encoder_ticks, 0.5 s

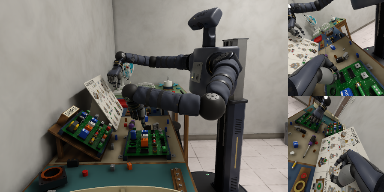R joints 89 54 -79 90 105 -66 -26, 580 -219 192, 0 0 -100, 50 86 0, 16, tips 15 25 124, 15 68 125, 6 44 74, -10 40 66, -21 39 60. L joints 56 48 -56 92 109 -86 -59, 467 188 69, -18 -5 -98, 14 99 -8, 0, tips 15 -40 125, 16 -54 126, 6 -44 74, -10 -40 66, -21 -39 59. Torso joints 634. Base. Camera 594 1065 401, -15 -97 -21, -99 16 -3
3060,2661,1146,3070,3243,1297,1750,16,15,25,124,15,68,125,6,44,74,-10,40,66,-21,39,60,2689,2599,1412,3091,3291,1075,1382,0,15,-40,125,16,-54,126,6,-44,74,-10,-40,66,-21,-39,59,634,0,0,2048

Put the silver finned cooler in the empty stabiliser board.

3060,2661,1146,3069,3243,1297,1750,16,16,25,124,15,68,125,6,44,74,-10,40,66,-21,39,60,2670,2594,1397,3137,3297,1134,1630,13,15,-27,125,15,-67,126,6,-44,74,-10,-40,66,-21,-39,59,634,0,0,2048
